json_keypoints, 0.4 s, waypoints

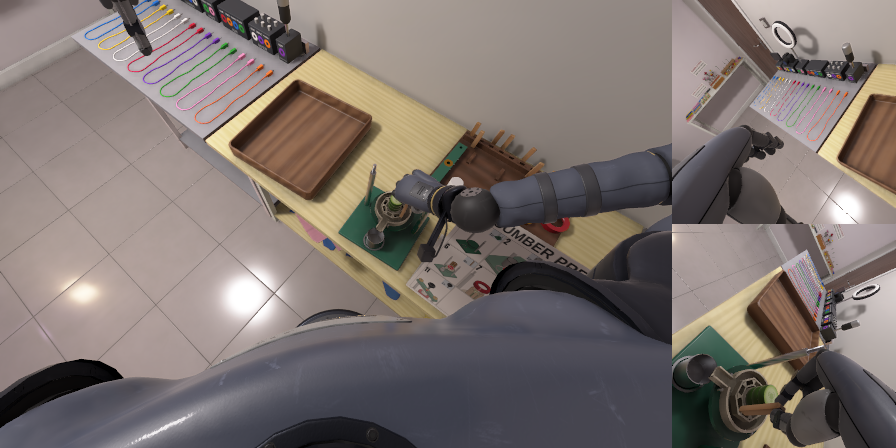R 381 -245 168, 26 -25 -93, 76 64 4, 0, tips 15 38 124, 16 55 125, 7 45 63, -10 42 56, -22 42 51. L 560 170 525, 1 0 -100, -97 -26 -1, 96, tips 15 12 123, 21 -106 124, 4 -106 125, -13 -107 122, -28 -104 102. Base. Head -12 66. Camera 108 -12 755, 40 -8 -91, -21 -98 0
{"right": {"points": [349.4, -215.7, 280.2, 373.1, -251.9, 167.8, 388.3, -239.0, 168.6], "thumb": [15.1, 37.5, 123.7], "index": [16.5, 54.5, 125.1], "middle": [6.5, 44.7, 63.1], "ring": [-10.4, 41.8, 56.1], "little": [-21.9, 41.6, 51.4]}, "left": {"points": [558.9, 169.9, 645.0, 503.6, 154.7, 524.7, 615.6, 184.9, 525.3], "thumb": [15.1, 12.0, 123.1], "index": [21.1, -105.7, 124.2], "middle": [4.0, -106.2, 125.3], "ring": [-12.5, -106.9, 121.5], "little": [-28.1, -104.4, 102.2]}, "base": [0.0, 0.0, 0.000], "head": [-0.210, 1.153]}

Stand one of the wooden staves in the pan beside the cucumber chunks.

{"right": {"points": [363.7, -224.9, 271.2, 387.3, -260.5, 158.6, 402.5, -247.5, 159.4], "thumb": [16.1, 47.5, 120.3], "index": [18.3, 44.1, 120.7], "middle": [6.5, 44.6, 62.9], "ring": [-10.6, 42.1, 55.7], "little": [-21.1, 40.8, 52.1]}, "left": {"points": [559.8, 169.4, 644.2, 504.4, 154.3, 523.9, 616.4, 184.4, 524.5]}, "base": [0.0, 0.0, -0.001]}
